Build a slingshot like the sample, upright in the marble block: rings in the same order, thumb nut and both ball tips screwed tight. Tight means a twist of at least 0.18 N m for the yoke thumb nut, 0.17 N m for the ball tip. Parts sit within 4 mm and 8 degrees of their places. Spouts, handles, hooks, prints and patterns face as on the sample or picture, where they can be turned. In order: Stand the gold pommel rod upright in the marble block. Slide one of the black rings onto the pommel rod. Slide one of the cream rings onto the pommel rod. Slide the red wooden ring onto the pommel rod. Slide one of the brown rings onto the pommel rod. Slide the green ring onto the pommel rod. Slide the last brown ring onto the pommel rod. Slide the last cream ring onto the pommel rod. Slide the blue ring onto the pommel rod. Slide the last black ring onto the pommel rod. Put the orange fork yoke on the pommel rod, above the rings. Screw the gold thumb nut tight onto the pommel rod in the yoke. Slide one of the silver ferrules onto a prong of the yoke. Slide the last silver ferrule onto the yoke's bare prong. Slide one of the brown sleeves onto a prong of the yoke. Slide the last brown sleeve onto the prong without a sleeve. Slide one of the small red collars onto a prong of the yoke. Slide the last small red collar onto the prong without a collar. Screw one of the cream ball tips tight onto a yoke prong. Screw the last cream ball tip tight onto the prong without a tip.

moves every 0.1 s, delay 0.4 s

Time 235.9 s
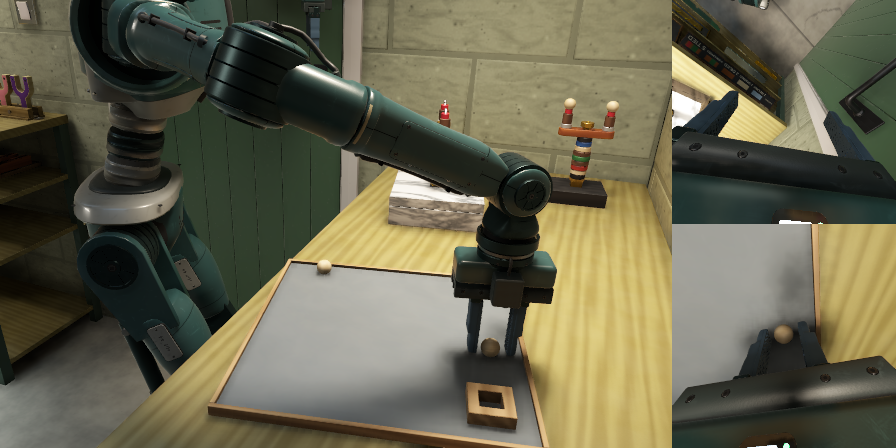C524 R547609394499600499599501488036e479524387 L485538600501600500489500599110e418488634

hold
R500500500
hold
R500498501
R501489504500498500500
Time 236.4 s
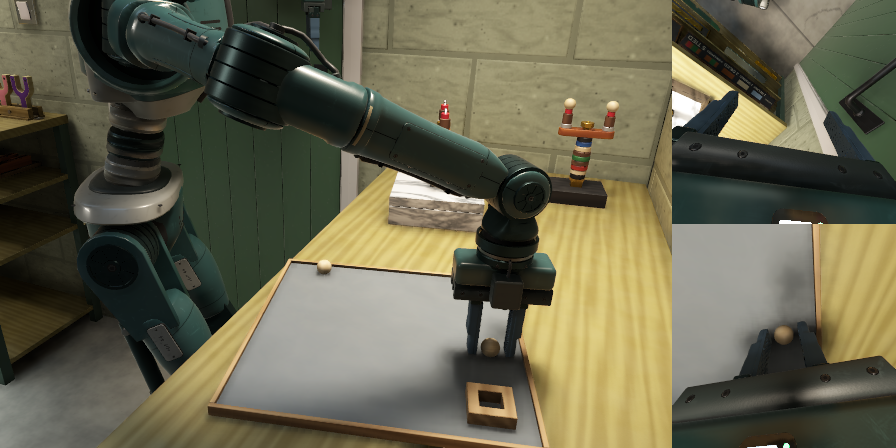C524 R547609394499600499599501488030e479524387 L485538600501600500489500599110e418488634

R503479510500496500500
R505471521500493500500e503486501
R508467533500489500500
R510468541500486500500
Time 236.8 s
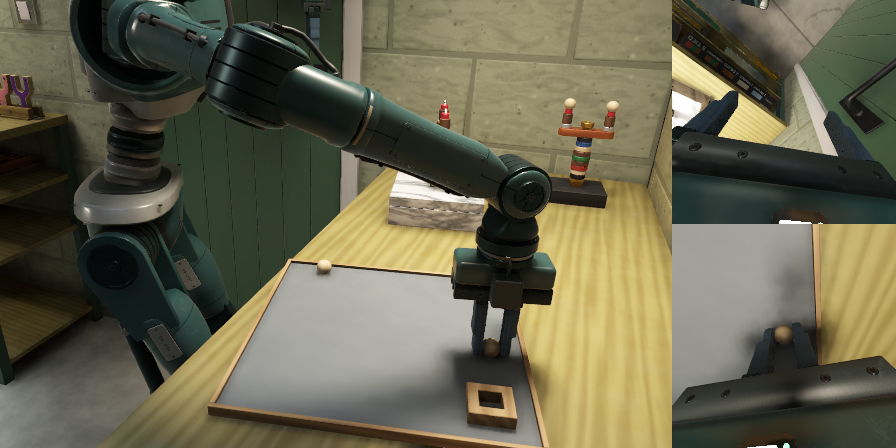C524 R547609394499600499599501488022e479524387 L485538600501600500489500599110e418488634

R511471545500485500500
R511474546500484500500
R511475547500484500500
R510475548500484500500
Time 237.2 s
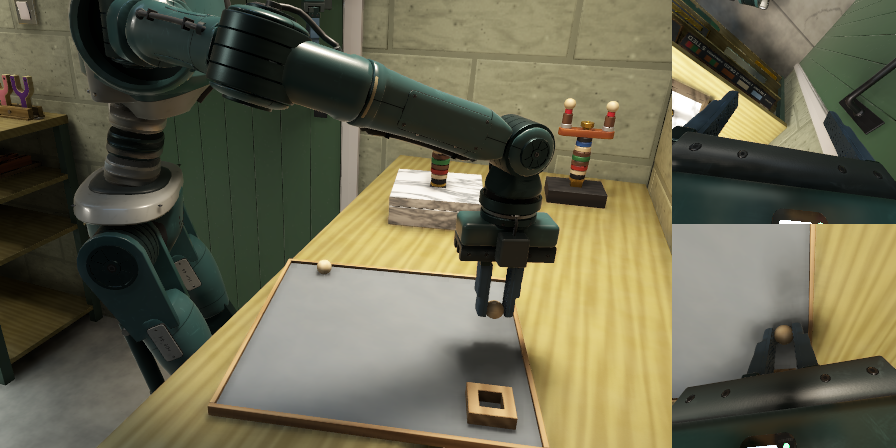C524 R549597403500600499600500499022e480519388 L485538600501600500489500599110e418488634

R509476548500484500500
R509476549501484500500
R507477549501483501500e519488527
R506478549500483500500
